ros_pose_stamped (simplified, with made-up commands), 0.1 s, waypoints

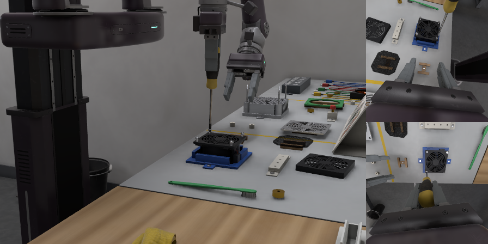R 347 -11 1035, 0 -1 -100, 20 -98 0, 30. L 372 128 942, 1 -67 -74, -100 0 -1, 55. Base. Camera 731 -1068 1163, -39 89 -23, 92 40 0
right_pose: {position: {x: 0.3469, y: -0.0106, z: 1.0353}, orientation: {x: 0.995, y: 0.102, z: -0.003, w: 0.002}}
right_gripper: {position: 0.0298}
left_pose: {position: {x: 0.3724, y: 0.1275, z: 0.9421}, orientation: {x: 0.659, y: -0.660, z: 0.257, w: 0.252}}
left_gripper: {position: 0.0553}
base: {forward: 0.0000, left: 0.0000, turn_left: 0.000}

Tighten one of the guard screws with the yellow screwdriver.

right_pose: {position: {x: 0.3463, y: -0.0106, z: 1.0355}, orientation: {x: 0.995, y: 0.097, z: -0.004, w: 0.002}}
right_gripper: {position: 0.0000}
left_pose: {position: {x: 0.3711, y: 0.1267, z: 0.9420}, orientation: {x: 0.661, y: -0.660, z: 0.254, w: 0.249}}
base: {forward: 0.0000, left: -0.0001, turn_left: 0.000}
